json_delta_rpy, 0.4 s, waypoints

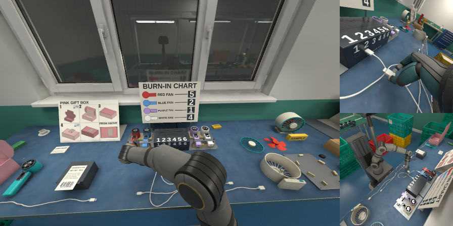R 413 204 71, 34 1 -94, 4 -100 0, 5, tips 13 26 104, 13 50 105, 5 38 53. Base. Camera 29 155 618, 85 -4 -53, -4 -100 0

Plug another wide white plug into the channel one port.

{"arm": {"position": {"x": 43.9, "y": -0.1, "z": -9.7}, "rotation": {"roll": -2.0, "pitch": 2.9, "yaw": -2.7}, "grip": 0.00, "thumb": {"thumb_x": 0.3, "thumb_y": 9.1, "thumb_z": -2.7}, "index": {"index_x": 1.4, "index_y": -8.8, "index_z": -2.9}, "middle": {"middle_x": 0.0, "middle_y": 0.0, "middle_z": -0.1}}, "base": {"forward": 0.1, "left": -0.1, "turn_left": 0.0}}
